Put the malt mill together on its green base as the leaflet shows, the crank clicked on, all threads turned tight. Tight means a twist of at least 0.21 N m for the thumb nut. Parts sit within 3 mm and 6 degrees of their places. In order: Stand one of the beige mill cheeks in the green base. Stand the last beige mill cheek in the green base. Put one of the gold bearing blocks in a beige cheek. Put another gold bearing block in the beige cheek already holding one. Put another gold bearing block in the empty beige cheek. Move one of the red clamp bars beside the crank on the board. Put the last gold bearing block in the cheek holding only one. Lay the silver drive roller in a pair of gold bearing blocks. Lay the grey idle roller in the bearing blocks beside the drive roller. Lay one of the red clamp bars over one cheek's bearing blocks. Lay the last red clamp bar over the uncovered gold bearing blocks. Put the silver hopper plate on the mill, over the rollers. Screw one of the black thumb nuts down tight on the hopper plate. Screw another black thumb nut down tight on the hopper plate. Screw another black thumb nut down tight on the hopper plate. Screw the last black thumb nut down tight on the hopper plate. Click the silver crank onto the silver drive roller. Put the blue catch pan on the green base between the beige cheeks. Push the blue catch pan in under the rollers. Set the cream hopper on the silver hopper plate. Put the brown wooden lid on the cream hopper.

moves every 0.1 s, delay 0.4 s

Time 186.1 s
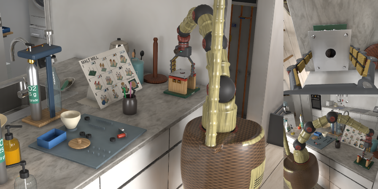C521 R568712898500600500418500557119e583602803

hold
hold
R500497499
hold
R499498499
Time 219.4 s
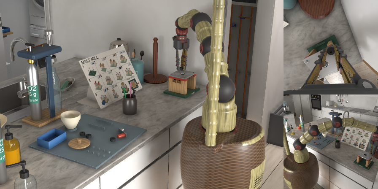C521 R566705916500600500590500544026e582614814

R499498498500495500500
R500498498500475500500
R500498498500453500500
R501498498500443500500
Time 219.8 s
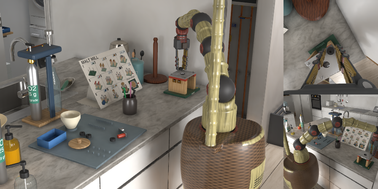C521 R566705916500600500592500539035e582614814

R500498498500440501500
R500498498500440501500
R501498498500440500500
R501497498501440500500
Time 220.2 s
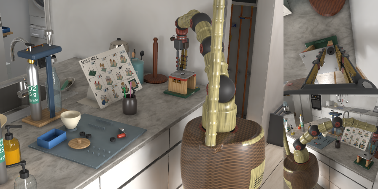C521 R566705916501600500565500576035e582615814

R500497498500440501500
R500497498500440500500
R500499498500440500500
R500499498500440500500
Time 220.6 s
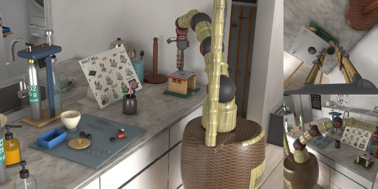C521 R566705916501600500482500598035e582614814

R501498498500440500500
R501497498500440500500
R500497498500440501500
R500498498500440501500
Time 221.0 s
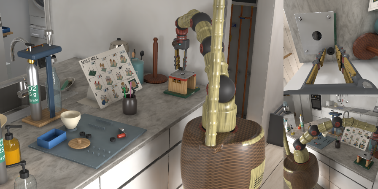C521 R566705916500600500412500548035e582614814

R500498499500441500500
R500498498500441500500
R500498498500440500500
R501498498501440500500
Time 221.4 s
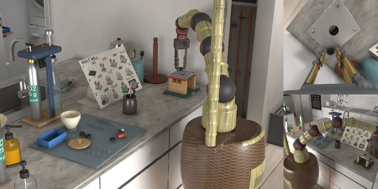C521 R566705916500600500404500473035e582614814

R501498498501440501500
R500498498500440501500
R500498498500440500500
R500498499500440500500
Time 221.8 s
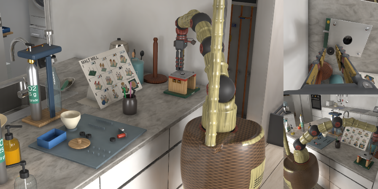C521 R566705916500600500470500405035e582615814

R500498498500440500485
R500498498501440500500
R500498497501444500500
R501497498500465500500
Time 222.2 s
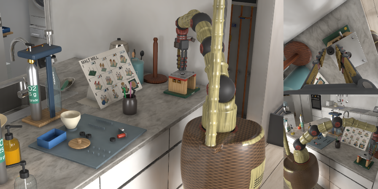C521 R566705916500600500555500417035e582614814

R501498498500487500500
hold
hold
hold
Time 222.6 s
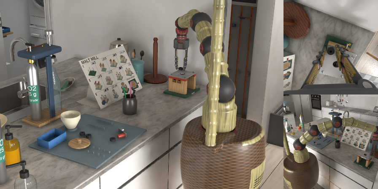C521 R566705916501600500599499484035e582614813

hold
R500498498500500500491
hold
hold
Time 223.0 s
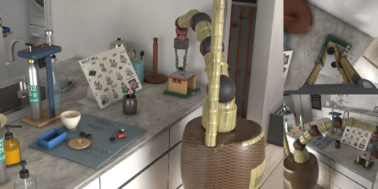C521 R566705916500600500599500489027e582614814

R501498498500525500500
R501498498500549500500
R501498498500559500500
R501498498500560500500
R501498498500560500500
R500498498500560500500
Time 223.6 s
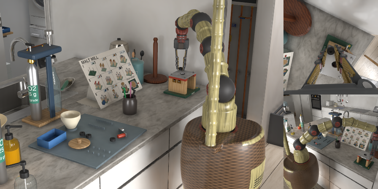C521 R566705916500600500597500475026e582614814

R500498498500560500500
R500498498500560500500
R501498498500560500500
R501498498500560500500
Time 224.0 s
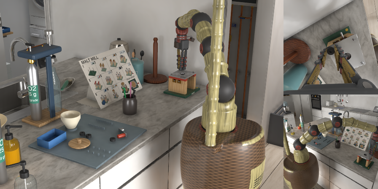C521 R566705916500600500543500410026e582614814

R500498498500560500500
R500498498500560500500
R500498497500560500500
R500498497500560499500
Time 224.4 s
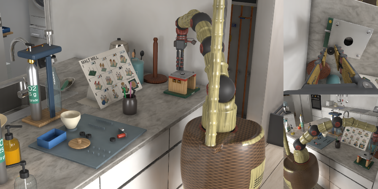C521 R566705916500600500457500410026e582614814

R500498498500559499500
R500498498500559500500
R500498498500560500500
R500498498499560500500
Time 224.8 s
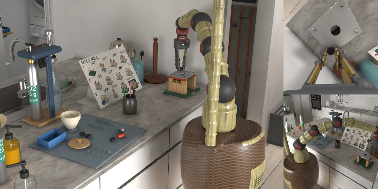C521 R566705916500600500403500476026e582614813

R500498498499560500500
R500498498500560500500
R500498498500560499500
R500498498499560499500
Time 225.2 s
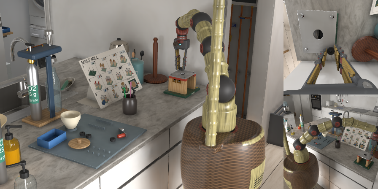C521 R566705916500600501420500560026e582614813

R500498498500560500500
R500498498500560500500
R500498498500560500500
R500498498500556500510
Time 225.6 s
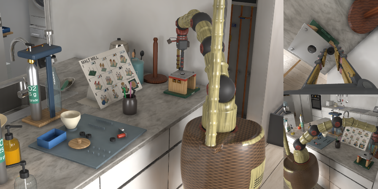C521 R566705916500600500495500600026e582614813

R500498498500536500509
hold
R500498498500502500500
hold
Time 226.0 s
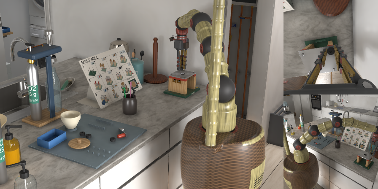C521 R566705916500600500574500567026e582614814

hold
R501498498500496500500
R501498498500478500500
R501498498500458500500
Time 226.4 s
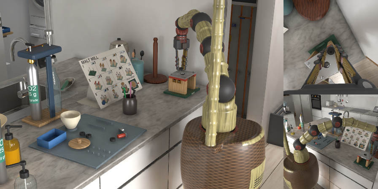C521 R566705916500600500592500540030e582614814

R500498498500448500500
R500498498500446500500
R500498498500446501500
R500498498500446501500
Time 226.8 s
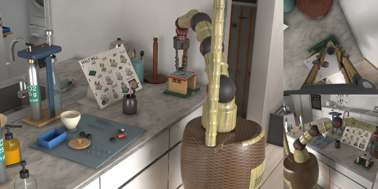C521 R566706916500600500586500552035e582614814

R501498498500446500500
R501498498500446500500
R500498498500446500500
R500498499500446501500
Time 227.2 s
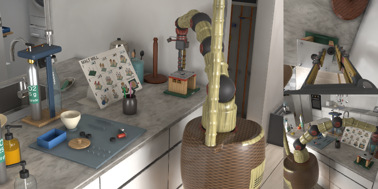C521 R566706916500600500524500597035e582614814

R500498498500446501500
R501498498500447500500
R500498498501447500500
R500498498501446500500
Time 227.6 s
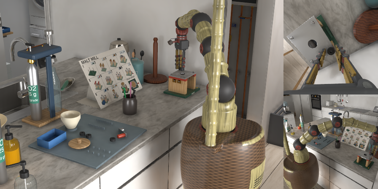C521 R566706916500600500447500585035e582614814

R500497498500446500500
R500497498500446500485
R500498499500446500500
R501499498500450500500
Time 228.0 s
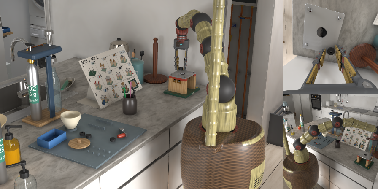C521 R566706916500600500403500522035e582614814

R501498498500468500500
hold
hold
hold
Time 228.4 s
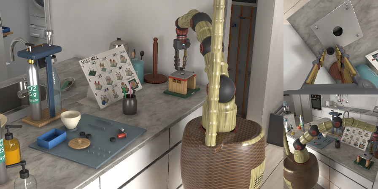C521 R566705916500600500416500446035e582614814

hold
R500497498500522500490
R500497498500543500500
R500497498500552500500
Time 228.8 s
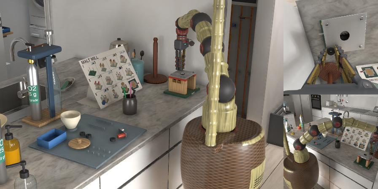C521 R566706916500600500435500424027e582614814

R500497498500553500500
R500497498500553500500
R500497498500553500500
R500497498500553500500
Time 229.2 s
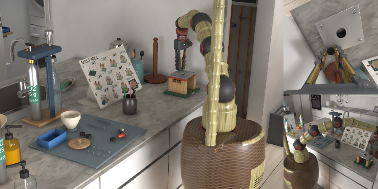C521 R566706916500600500415500448026e582614814

R500497498500553499500
R500497499500553499500
R500497499500553499500
R500497499500553499500
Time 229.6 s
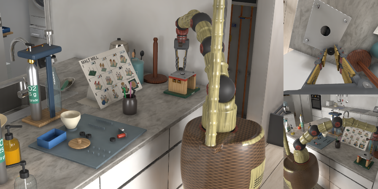C521 R566706916500600500403500523026e582614814

R500497499500551499500
R501497498500541500500
R501497498500531500500
R501497498500526500500
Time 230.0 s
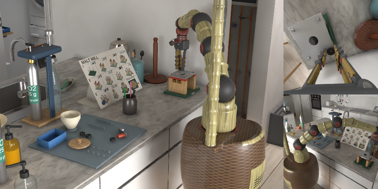C521 R566706916500600500447500585026e582614814

R500497498500524500500
R500497498500516500500
hold
hold
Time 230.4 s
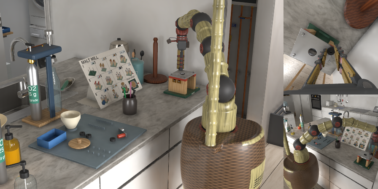C521 R566706916500600500505500600026e582614814

hold
hold
hold
R502496497
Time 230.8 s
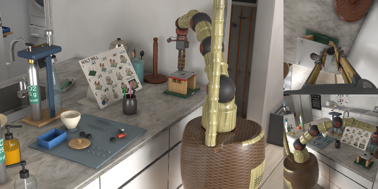C521 R566706916500600500526500596026e582614814

hold
hold
R500498498500500500500
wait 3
R501498498500500500512
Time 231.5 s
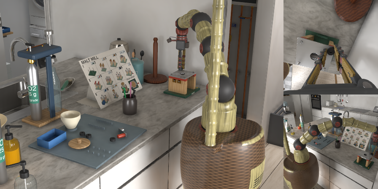C521 R566706916500600500527500596026e582614813

hold
hold
hold
hold
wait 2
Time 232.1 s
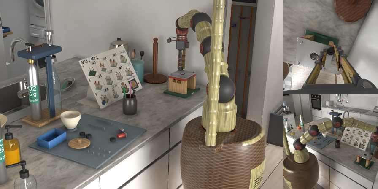C521 R566706916500600500527500596026e582614814

hold
R500493497
R500482497
R497469493
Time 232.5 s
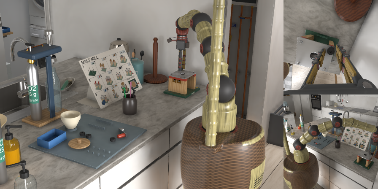C521 R566706916500600500527500596038e582614814

R489460483500497500503
R479462470500493499500
R468475456500489499500
R460488448500485500500
R459494445500483500500
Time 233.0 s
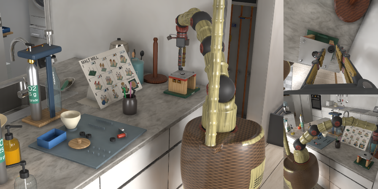C521 R566702916500600500527500596038e582612812

R459496445499481500500
R459496445499479501500
R459496446499478501500
R459495445499476500500
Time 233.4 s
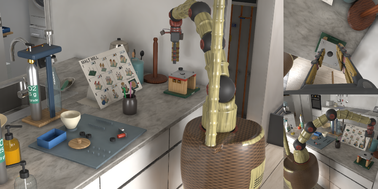C521 R553689899500600501511499599041e577596798

R458495445499475500500
R458495445499474501500
R459496446499474501500
R459496445499473500500
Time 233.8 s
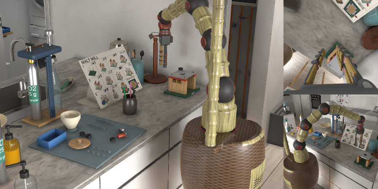C521 R535688876500600501481499598041e572585782

R458496445499472500500
R458496446499472501500
R458497446499472501500
R459498446499471501500
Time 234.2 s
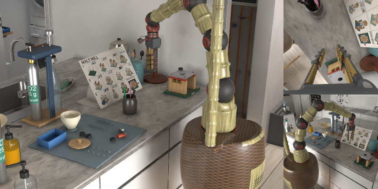C521 R520687855500600501450499587041e568579768

R458499446499471500500
R458499446499472500500
R458499446499472501500
R459499446499472501500
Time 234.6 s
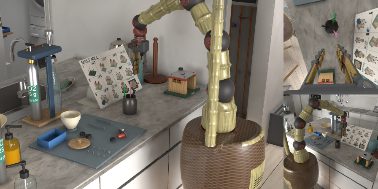C521 R500686829500600501417500556041e564575756

R459501446499473501500
R459505447499474501500
R459509448499475501500
R459511448499477501500
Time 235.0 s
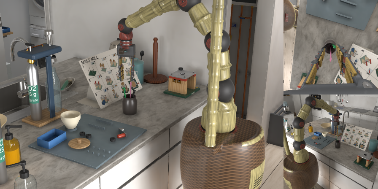C521 R482686806500600501401500517041e559574748

R459512448499478501500
R459512448499479501500
R460513448499480501500
R460513448499482501500
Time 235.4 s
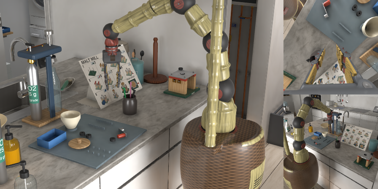C521 R464689783500600501402500478041e551576741

R461517450499485501500
R465526456499488501500
R474536466499491501500
R486543481499495501500
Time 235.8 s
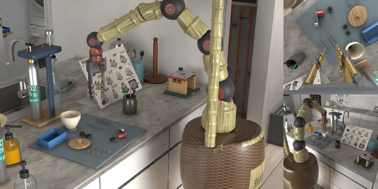C521 R447694760500600501414501449041e540581735

R495543493
R500538500
R501529501500500501500
R501520501
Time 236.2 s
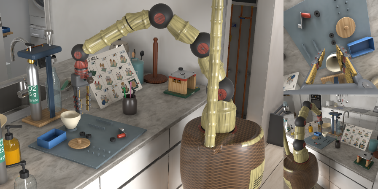C521 R432706741501600501425501434041e526590729

R501512500
hold
hold
hold
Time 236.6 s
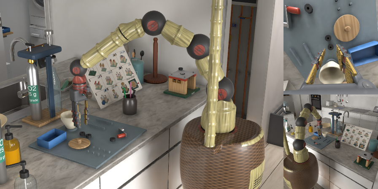C521 R431722739500600500426500433041e520597729

hold
hold
hold
R501499502
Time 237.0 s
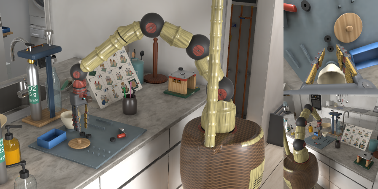C521 R431726739500600500426500433041e519598729

R502499503
R502499502
hold
hold
R501508500
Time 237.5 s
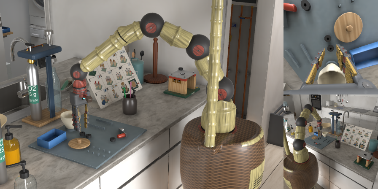C521 R430726740500600500426500433041e519599729

R501517500
R501519500
R500512500
R502505500
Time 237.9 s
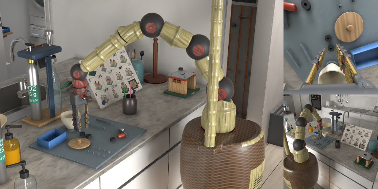C521 R430726740500600500426500433041e519599729

hold
hold
R502498500500500501478
hold
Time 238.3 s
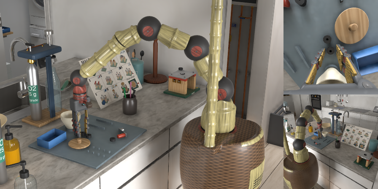C521 R430734740500600500426500433041e516602730

hold
hold
hold
hold
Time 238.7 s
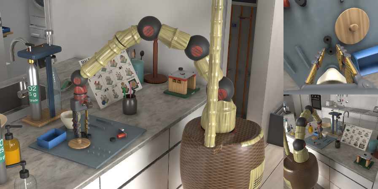C521 R430734740499600500426500433041e516602730

hold
hold
hold
R501498501500500500490
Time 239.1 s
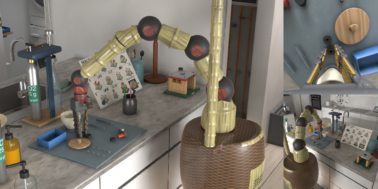C521 R430734740499600500426500433027e516602730

R501497501
R501492500
R502485500
R502481500
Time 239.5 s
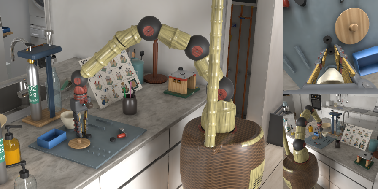C521 R430734740499600500426500433026e516602730

R502482500
R501485500
R501489500
R501494500
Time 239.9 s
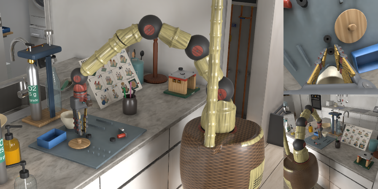C521 R430730740499600500426500433026e517601730

hold
hold
R509492507500499500500
R517486516500496500500
